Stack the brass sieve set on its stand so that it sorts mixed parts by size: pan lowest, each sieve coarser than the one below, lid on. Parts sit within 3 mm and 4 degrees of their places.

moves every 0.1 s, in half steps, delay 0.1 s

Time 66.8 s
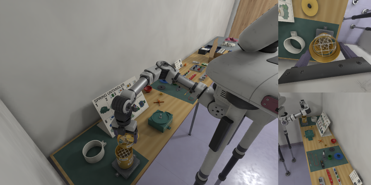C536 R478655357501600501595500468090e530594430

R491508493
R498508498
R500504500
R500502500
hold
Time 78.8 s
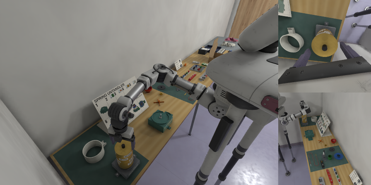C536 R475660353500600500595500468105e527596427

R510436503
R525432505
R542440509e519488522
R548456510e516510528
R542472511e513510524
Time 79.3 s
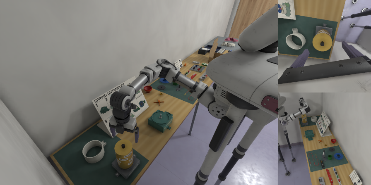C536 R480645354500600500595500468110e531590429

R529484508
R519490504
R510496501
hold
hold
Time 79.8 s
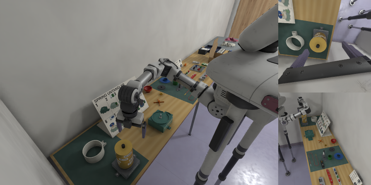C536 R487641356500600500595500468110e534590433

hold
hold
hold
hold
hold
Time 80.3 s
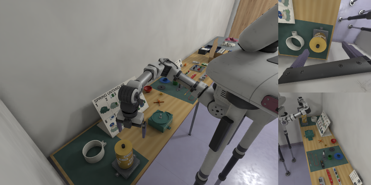C536 R487641356500600500595500468110e534590433

hold
hold
hold
hold
hold
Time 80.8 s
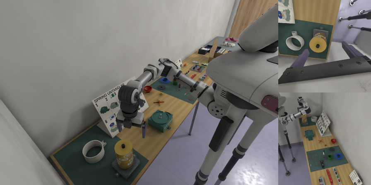C536 R487641356500600500595500468110e534590433

done
